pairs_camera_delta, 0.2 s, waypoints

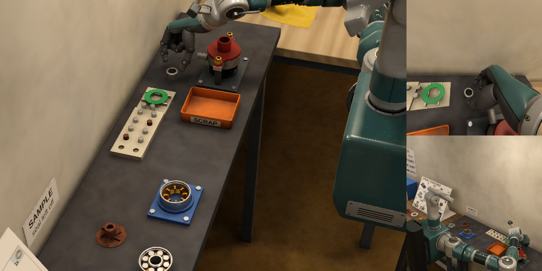R -71 -181 1656, -25 87 42, -74 -45 50, 25, tips 15 19 125, 15 75 126, 6 43 74, -10 40 66, -22 39 60. Camera 1025, 1 -74 -67

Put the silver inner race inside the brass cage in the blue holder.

position x=-3 y=+9 z=+5 rotation rx=+0.0 ry=+0.0 rz=+0.1 grip=+1 thumb thumb_x=+0 thumb_y=+0 thumb_z=+0 index index_x=+0 index_y=+0 index_z=+0 middle middle_x=+0 middle_y=+0 middle_z=+0 ring ring_x=+0 ring_y=+0 ring_z=+0 little little_x=+0 little_y=+0 little_z=+0
